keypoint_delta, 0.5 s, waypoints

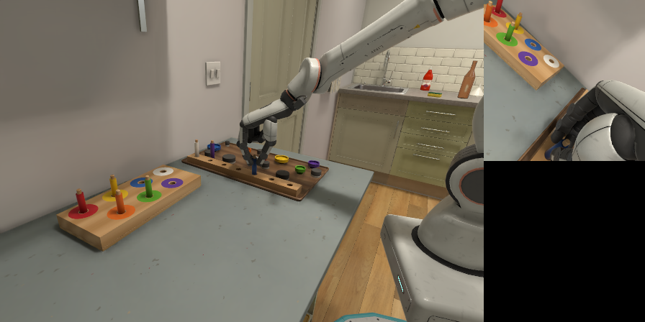R 52 317 763, -3 100 1, -95 -3 32, 4, tips 22 53 177, 34 79 178, 9 80 178, -14 57 91, -30 56 82. Base. Camera 1248, 1 39 92, 100 -3 0

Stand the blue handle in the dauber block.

R479462494496501501504501498t500508497i499496499m499495498r499501492l500502494 B500500500
